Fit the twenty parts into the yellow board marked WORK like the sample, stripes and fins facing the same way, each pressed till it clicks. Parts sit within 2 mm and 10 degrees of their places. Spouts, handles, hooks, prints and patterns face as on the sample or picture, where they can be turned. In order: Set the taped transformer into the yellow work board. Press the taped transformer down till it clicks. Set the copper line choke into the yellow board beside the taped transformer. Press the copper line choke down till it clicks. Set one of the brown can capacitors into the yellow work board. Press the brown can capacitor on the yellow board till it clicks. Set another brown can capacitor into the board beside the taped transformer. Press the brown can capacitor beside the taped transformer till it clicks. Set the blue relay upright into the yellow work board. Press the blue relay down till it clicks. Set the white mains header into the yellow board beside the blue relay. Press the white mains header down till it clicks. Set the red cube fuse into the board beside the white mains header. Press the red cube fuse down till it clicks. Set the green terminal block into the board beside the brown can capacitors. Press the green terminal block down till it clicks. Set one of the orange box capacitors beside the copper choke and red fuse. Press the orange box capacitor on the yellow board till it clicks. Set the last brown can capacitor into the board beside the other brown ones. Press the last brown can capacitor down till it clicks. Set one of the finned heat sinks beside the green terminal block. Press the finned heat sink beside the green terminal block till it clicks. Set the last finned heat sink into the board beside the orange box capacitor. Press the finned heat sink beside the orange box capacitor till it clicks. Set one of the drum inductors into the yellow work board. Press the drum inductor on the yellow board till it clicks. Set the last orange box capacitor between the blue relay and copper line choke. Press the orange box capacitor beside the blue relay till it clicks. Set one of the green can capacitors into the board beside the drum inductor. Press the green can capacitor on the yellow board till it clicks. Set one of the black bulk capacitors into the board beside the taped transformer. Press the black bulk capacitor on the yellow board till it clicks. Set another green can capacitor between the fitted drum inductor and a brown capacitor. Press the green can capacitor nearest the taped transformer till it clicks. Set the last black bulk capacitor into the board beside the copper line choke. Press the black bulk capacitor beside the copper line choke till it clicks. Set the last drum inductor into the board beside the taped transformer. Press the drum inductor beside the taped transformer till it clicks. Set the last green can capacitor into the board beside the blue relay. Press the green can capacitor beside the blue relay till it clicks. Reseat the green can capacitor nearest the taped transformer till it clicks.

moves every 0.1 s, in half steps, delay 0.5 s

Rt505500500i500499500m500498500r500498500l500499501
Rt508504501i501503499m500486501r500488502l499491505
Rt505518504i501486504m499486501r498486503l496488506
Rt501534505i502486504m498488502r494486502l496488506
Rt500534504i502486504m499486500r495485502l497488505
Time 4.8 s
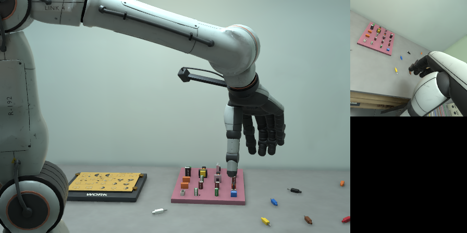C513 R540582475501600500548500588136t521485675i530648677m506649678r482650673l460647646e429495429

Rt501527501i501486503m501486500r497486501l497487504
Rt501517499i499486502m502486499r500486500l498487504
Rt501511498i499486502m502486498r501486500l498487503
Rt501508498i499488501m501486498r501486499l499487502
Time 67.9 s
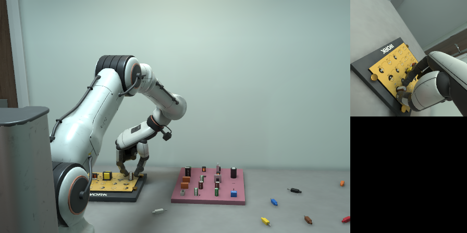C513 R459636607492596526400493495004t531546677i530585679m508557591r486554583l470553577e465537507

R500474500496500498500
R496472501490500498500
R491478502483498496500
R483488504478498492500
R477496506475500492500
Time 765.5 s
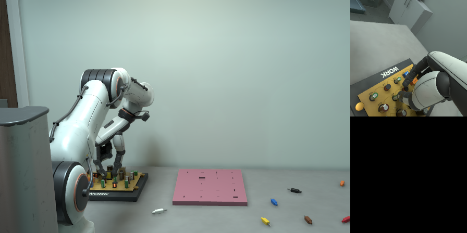C513 R440633599501600501406501466001t530548677i530584678m508557591r486554584l470554577e453546515

Rt500487504
hold
Rt501497502
R503530495t502498500
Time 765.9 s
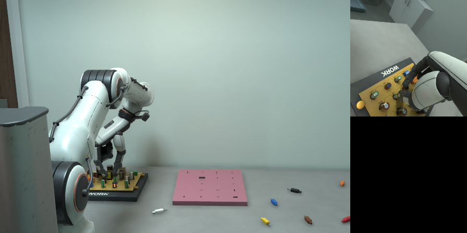C513 R441633599502600501406502466000t531551676i530584678m508557591r486554584l470554577e452547515

R503518495
R503500495t502497501
R502478493
R495464488
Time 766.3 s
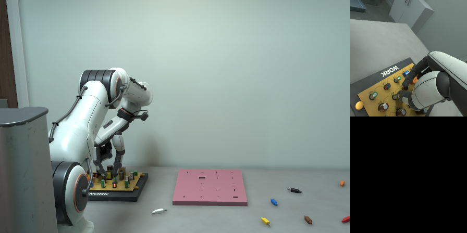C513 R440633599503600501406503466000t532549677i530584678m508557591r486554584l470554577e452547515

R489458483t499500500
R487472482t497501500
R491484486
R495492491
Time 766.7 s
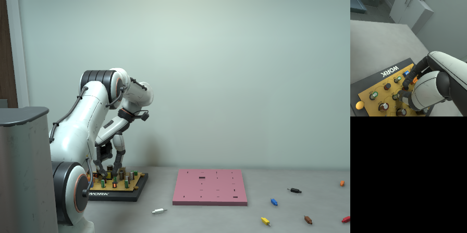C513 R441632599501600500406501465002t533547677i530584678m508557591r486554584l470554577e452546515

hold
hold
hold
R500490497t493478500i494522501m501505515r500502507l500502506
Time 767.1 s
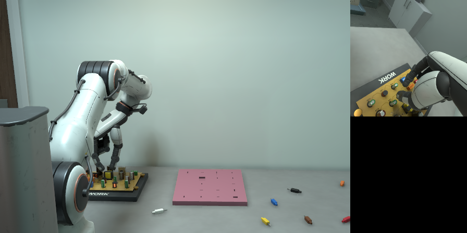C513 R438625596500600501406500466002t531548678i530584678m508557591r486554584l470554577e451540512

R498478494t491472499i494529501
R495464491i495525500
R495456488i495511499r500501502l501500503
R496448485i497503499r500501502
R496446485
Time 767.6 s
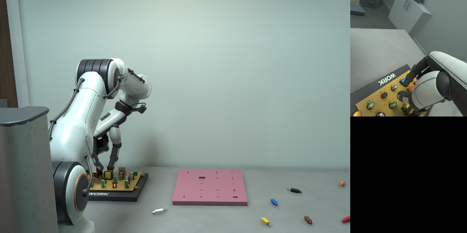C513 R438625595500600500406500466008t529544678i529588678m508558594r486554585l470554578e451539512

R494450487r499501502
R495460488
R495468491
R498478494
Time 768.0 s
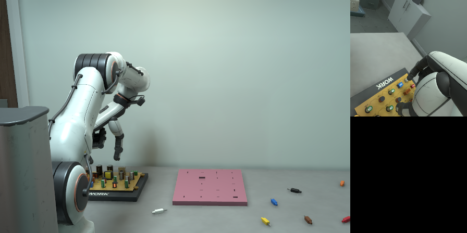C513 R437616593500600501406500466046t522520677i522613678m509562606r486556592l470555584e451534509

hold
R500496497
hold
hold
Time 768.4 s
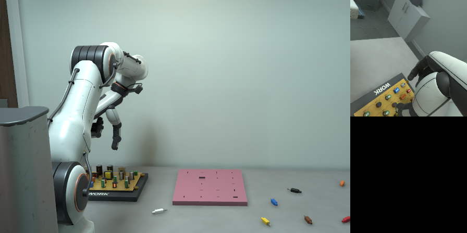C513 R436606591500600501406500466047t521520677i521613678m509562606r486557593l470555585e450530506

hold
hold
hold
hold
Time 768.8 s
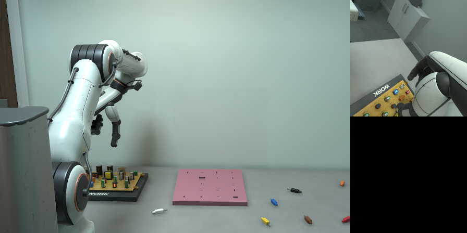C513 R436605591500600500406500466047t521520677i521613678m509562606r486557593l470555585e450530506

hold
hold
hold
hold
